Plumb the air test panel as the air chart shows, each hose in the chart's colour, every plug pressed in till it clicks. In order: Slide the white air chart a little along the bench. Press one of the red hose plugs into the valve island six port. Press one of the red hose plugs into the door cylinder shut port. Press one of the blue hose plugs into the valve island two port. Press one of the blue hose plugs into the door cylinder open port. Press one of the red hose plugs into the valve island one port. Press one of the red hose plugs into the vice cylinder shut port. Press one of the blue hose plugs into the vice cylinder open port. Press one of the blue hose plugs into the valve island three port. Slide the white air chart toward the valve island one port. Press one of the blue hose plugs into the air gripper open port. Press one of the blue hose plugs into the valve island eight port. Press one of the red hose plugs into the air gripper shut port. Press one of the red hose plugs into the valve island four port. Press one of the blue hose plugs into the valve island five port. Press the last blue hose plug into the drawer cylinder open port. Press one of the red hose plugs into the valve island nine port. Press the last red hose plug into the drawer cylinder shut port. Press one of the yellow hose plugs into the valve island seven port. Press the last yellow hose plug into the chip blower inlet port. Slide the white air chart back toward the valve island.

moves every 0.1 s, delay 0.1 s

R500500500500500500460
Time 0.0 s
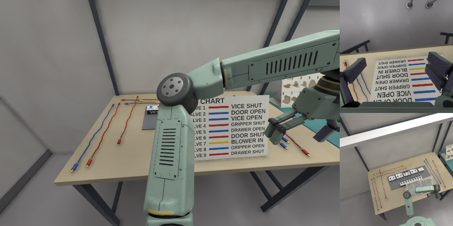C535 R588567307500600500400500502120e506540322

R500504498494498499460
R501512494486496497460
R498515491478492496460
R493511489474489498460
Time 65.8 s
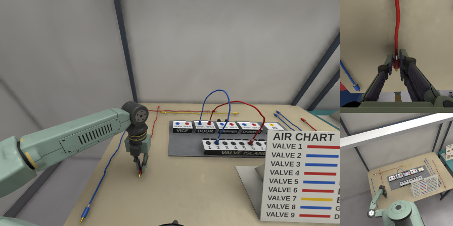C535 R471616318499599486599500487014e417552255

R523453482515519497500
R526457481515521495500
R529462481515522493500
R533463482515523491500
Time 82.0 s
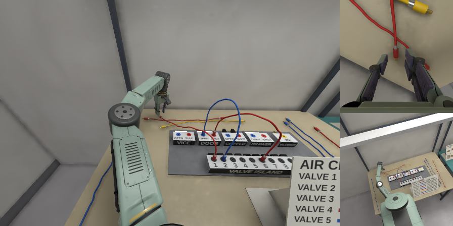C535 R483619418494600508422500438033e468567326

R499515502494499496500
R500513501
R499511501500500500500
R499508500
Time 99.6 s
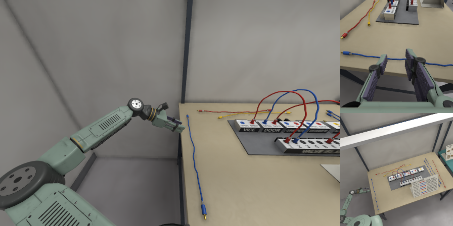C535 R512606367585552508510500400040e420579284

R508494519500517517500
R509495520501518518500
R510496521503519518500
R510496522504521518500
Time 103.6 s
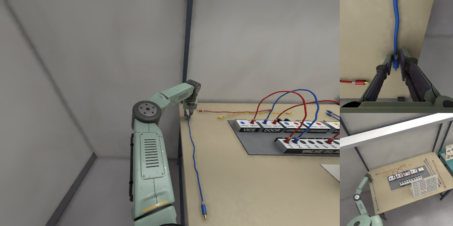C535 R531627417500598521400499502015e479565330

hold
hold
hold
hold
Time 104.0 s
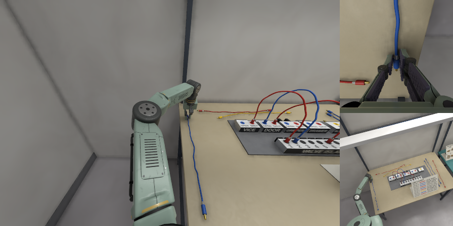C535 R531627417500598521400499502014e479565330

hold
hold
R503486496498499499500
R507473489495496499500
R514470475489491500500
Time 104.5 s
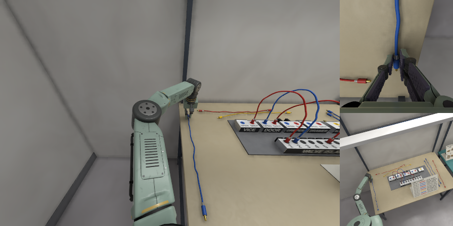C535 R533622414501598518400501500014e481563329

R523477463484487500500
R529486456480484498500
R532493454478483497500
R534496456477483495500
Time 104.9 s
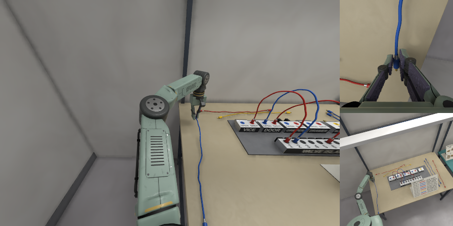C535 R544615397502600492402500478014e488561330

R537496458477482493500
R541495461478482492500
R543494466479482491500
R547493472480482489500
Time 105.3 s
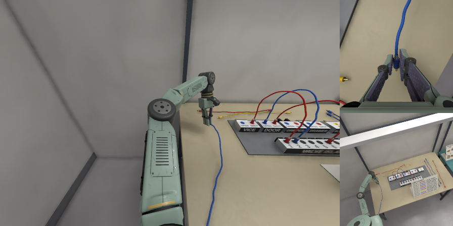C535 R561612381518592465411500454014e494566332

R549492478480481488500
R550490486482481486500e510516505
R550488493483481485500e509518504
R547486503484481484500e510517503
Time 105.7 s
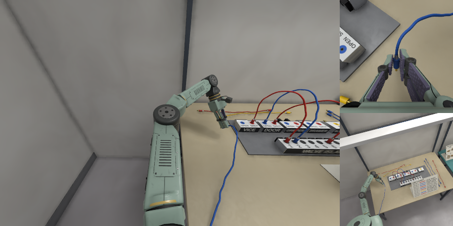C535 R582608374545575451427500432014e498573334

R544485511485480483500
R539485519487480483500
R535484524488480482500
R529487526490481482500
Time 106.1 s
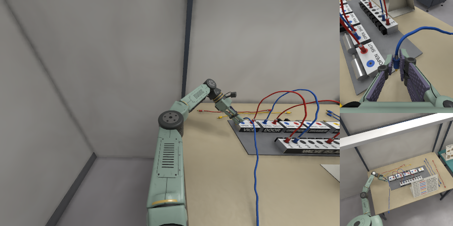C535 R598602381574551455448500415014e502580334

R525491526492481483500
R520500523494483486500
R516507519496486488500
R510515513497491491500
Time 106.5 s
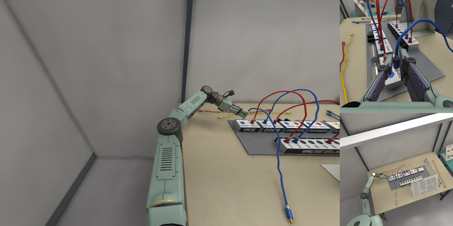C535 R607601390591530470469500405014e500589335

R506518507499495495500
R502513503
hold
hold
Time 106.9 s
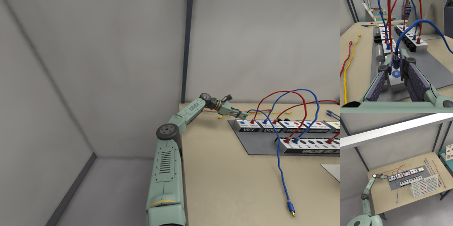C535 R609606392593525474473500404014e499594334

hold
hold
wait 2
R502504499499500499500
R503508499499500498500
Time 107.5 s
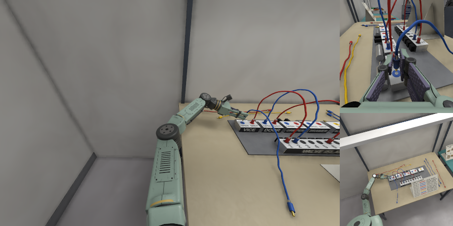C535 R609606392593526474473500404014e499595334

R502509499
R500507499
R500506500
R500507500
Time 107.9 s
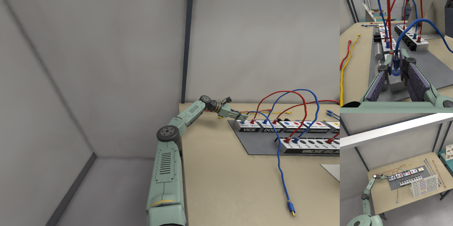C535 R609609392594524474473500404014e500597334

R500509500
R500510500
R500515500
R500520500
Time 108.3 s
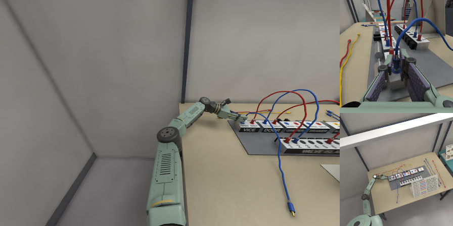C535 R610612392594523474473500404014e500599334

R500523500
R501526500
hold
R502519500
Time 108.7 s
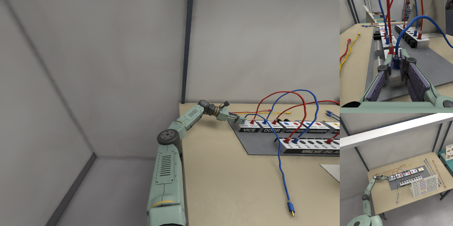C535 R609615392594520474473500404014e501602334

hold
hold
R502510500
R502502500501500504510
R502500500
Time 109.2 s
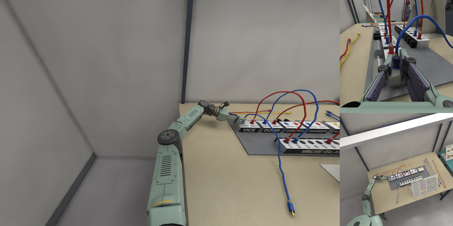C535 R609614392594521474473500404014e500601334

hold
hold
R498499500501500501500
R485495502501500503500
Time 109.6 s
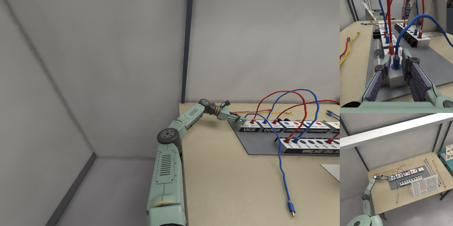C535 R609614392594523474473500404024e500600334

R472490502502499506500
R467488493504497513500e456472499
R470490482505496521500e453456497
R480495474505496526500e465447494
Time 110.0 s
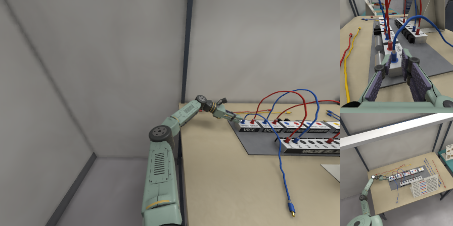C535 R599611390590538478476500403024e484589333

R490500472505496527516e482441492
R496502470505495528500
R498503471505494528500
R500503473504494528500
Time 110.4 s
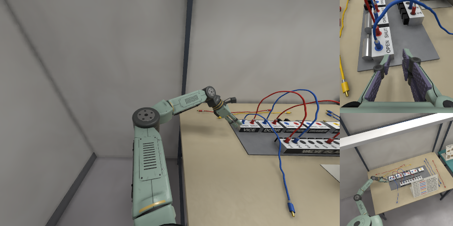C535 R594610378570571488484500401034e480563329

R502504473503493528500e530456491
R503504474502492527500e533475495
R503505474501490527500e535487498
R503504471500487526500e538495501
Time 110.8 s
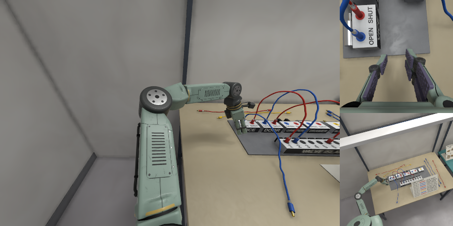C535 R595612366536593498496500400040e494549327

R503503466499485524500e536502502
R503501458498482520500e530508503
R503500451497480515500e521513504
R504497444497479510500e516514505
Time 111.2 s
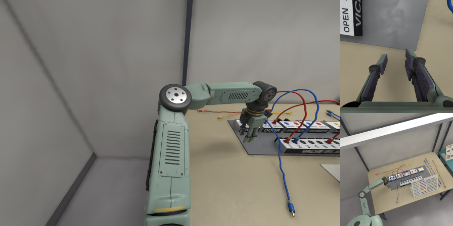C535 R596613351505600501520500402040e506552328

R505496443497479507500e513507502
R507495441497479506500e516506501
R510494439496479505500e520501498
R512494441496477505500e523494494
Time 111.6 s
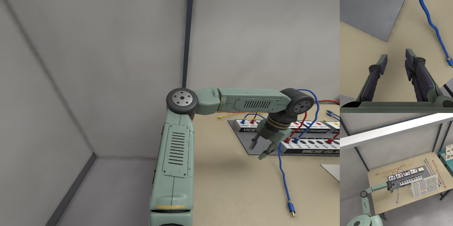C535 R598611326495600498549501413040e512554328

R514493440495475506500e526492492
R514495445494476505500e526506497
R514499451494477504500e524509498
R512506460495480503500e520506497
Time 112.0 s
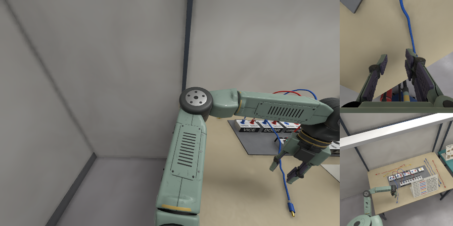C535 R604609302490599489576500435040e523553326

R511512466495484503500
R507516479496490501500
R503518490498494500500
R501512496
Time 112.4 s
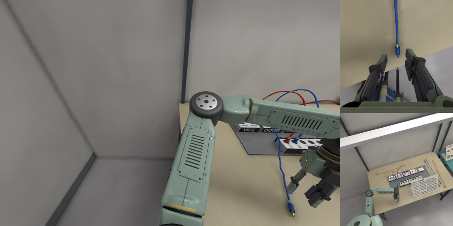C535 R608614290490598482587500452040e527556325

hold
hold
hold
R499506501500499500483
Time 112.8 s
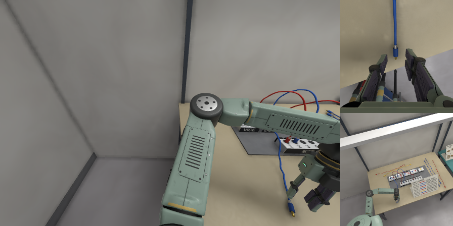C535 R608616290490598482588500453040e527556326

R499511501
R500517502500499500500
R500520502500499500500
R500519501
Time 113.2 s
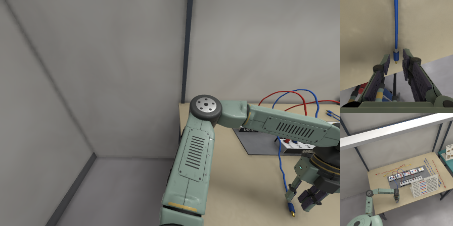C535 R608623290490598482589500454023e527559327

R500515500
R500510499
R500506500
hold
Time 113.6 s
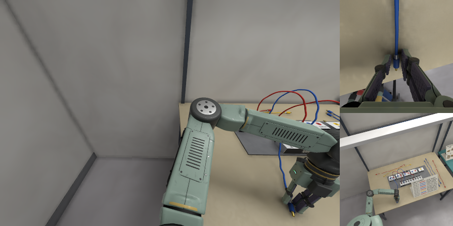C535 R608627290490598482589500454023e527561327

hold
R500502501500499500477
hold
hold
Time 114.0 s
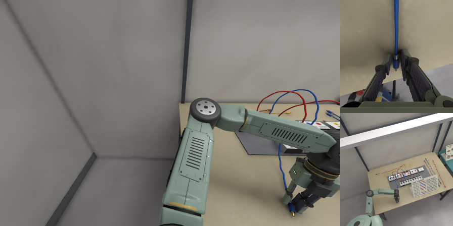C535 R608627290491598482589500455016e527561327

R499501500
hold
hold
hold
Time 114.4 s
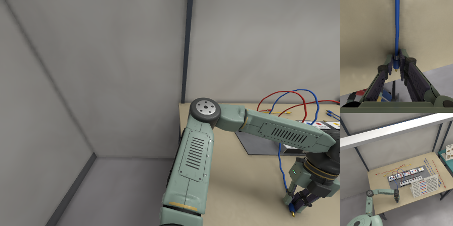C535 R608627290491598482589500455014e527561327

hold
R503486503501501500500
R507471507503501499500
R516460515506502497500
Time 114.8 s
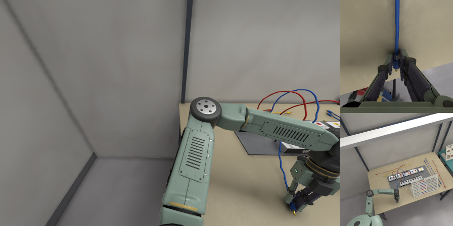C535 R609621292491598483589500454014e528558326

R524458523509503495500e512487491
R531459530512503493500e516492491
R535464533514503492500e518490489
R537467535515504491500
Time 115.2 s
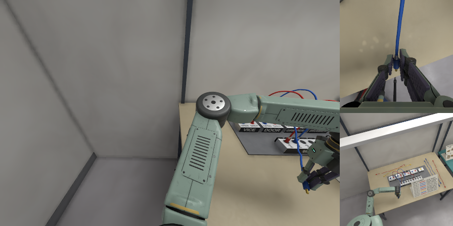C535 R621605303500600499587500450014e534553322

R540466536517504490500e518490487
R540466537518504489500e518495489
R540466537519504488500e517498490
R539466536519503487500e514499491
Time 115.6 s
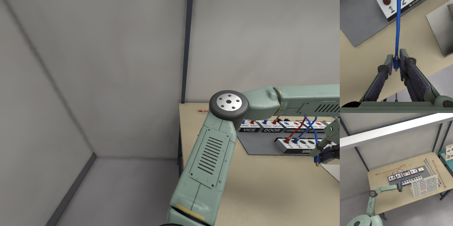C535 R638590319514596523584500445014e541550317

R540463534520503486500e515501492
R540461534520503486500e514502492
R539462532520502486500e514503492
R539466530521502485500e512504493
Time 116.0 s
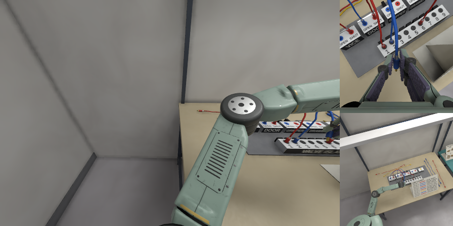C535 R654574333532583546582500442014e548551313

R539471529523503483500e507504497
R532492523523502482500
R523514517523501483500
R514538514521498485500
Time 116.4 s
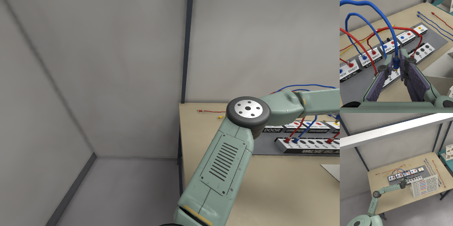C535 R668570343550554568581500441014e549554314

R507552512518495487500
R502556511514494490500e505524506
R500552509510494493500
R499544507506495496500
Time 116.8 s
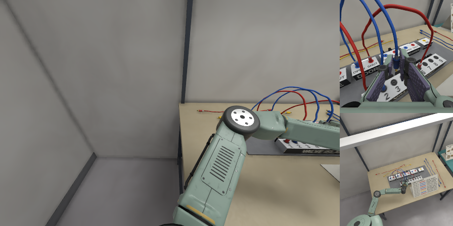C535 R669591348550530581585500448014e551565317

R499538505504496498500e509517498
R499529503503497499500e508504495
R499523501e506502496
R500512501
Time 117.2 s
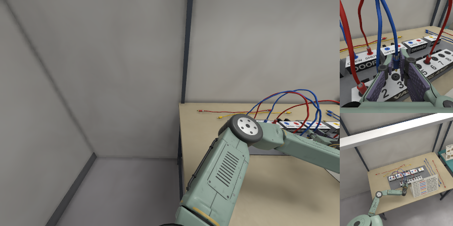C535 R669605350547524585587500451014e554569316

R500505500
hold
hold
R500504500501500499500e501499499
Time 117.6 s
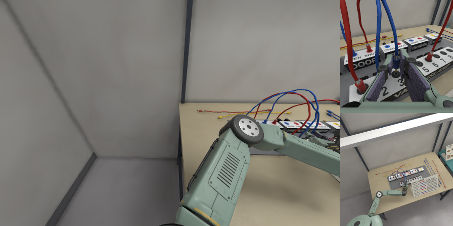C535 R669606349547525585587500451014e554570315

R500509500502500499500e502499498
R500509500e503498497
R500507500e503497497
R500506501e502498498
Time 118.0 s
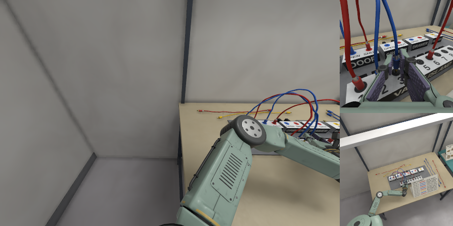C535 R669609349547523585587500451014e555569314

R500506500
R500508500
R500511500
R500516500
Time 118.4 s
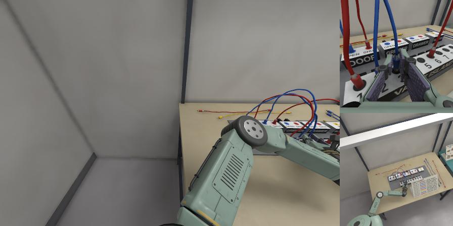C535 R669611350547522585587500452014e556570314

R500521500
R501525500
R501528500
R501524501
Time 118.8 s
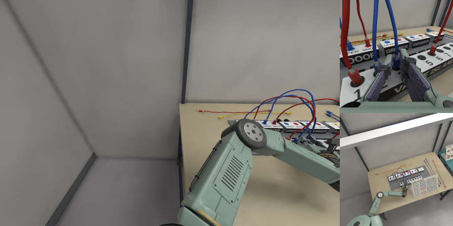C535 R669615350547519586588500452015e557573315

R501521501
hold
hold
R501510501
R501502501496501503510
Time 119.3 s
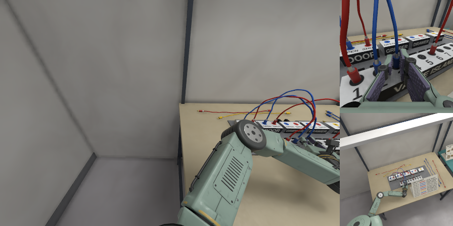C535 R669615350547519586588499452014e557573315

R501500501497500502509
hold
R501500500
R499499498
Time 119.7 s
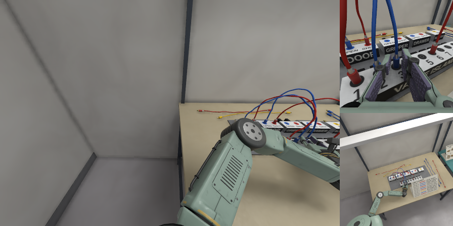C535 R669614350547522585588500452023e556572314

R493494488499501501500e494489502
R487486479498502501500e488480504
R483474476494505504500
R483466479489508507500
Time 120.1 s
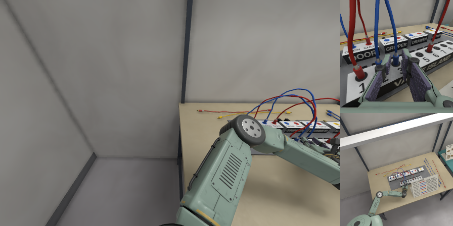C535 R665610343549525583586500449023e551564316

R488460490485511510500
R492457499484513512527e466481513
R495457502486514512500e473499514
R495457502488514511500e480499509
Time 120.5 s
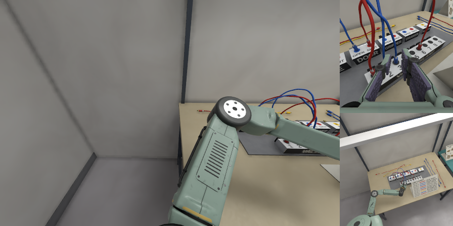C535 R661593340556549567577501436024e538556321

R494455500490515509500e485492504
R492451497492515508500e490496503
R489455496494515507500e492499503
R488460495495516507500
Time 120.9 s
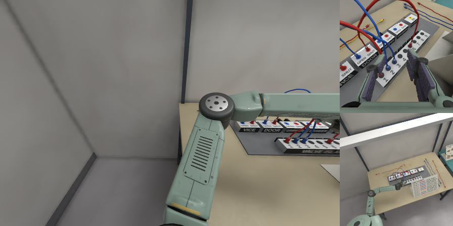C535 R658574339560565546561500421050e533555323

R488466494496515505500
R489474493496513503500
R493485495497508502500
hold
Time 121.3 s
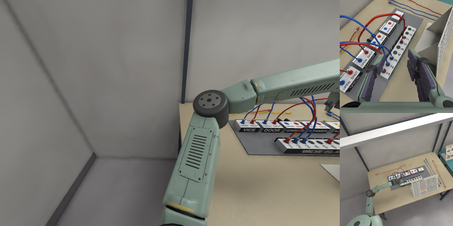C535 R653560336564572529543498410050e530552323

hold
hold
hold
hold
R500501501
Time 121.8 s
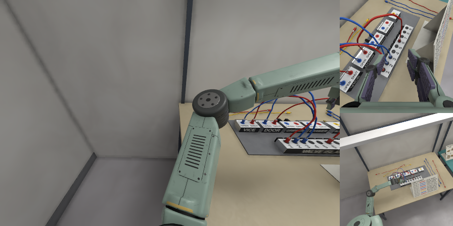C535 R652560336563572528543498410050e531552323

hold
R500501501
hold
hold
B500498500
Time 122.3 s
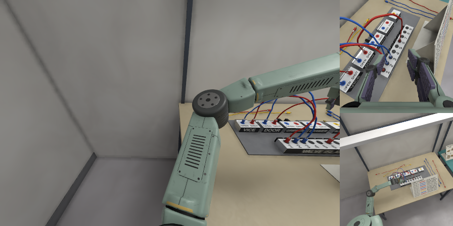C535 R652560336563572528543498410050e531552323

B500494500
B500489500
B500483500
B500477500
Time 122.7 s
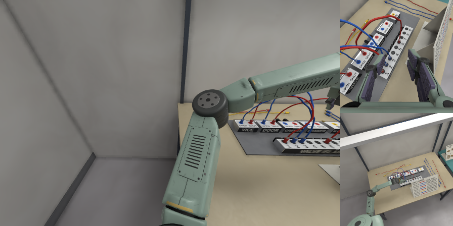C535 R652560336563572528543498410050e531552323

B500472500
B500468500
B501465500
B501462500
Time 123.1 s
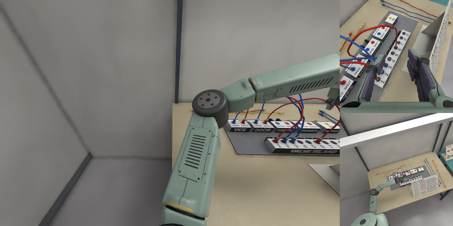C535 R652560336563572528543498410050e531552323

B500460499
B500458499
B500458500
B500459500
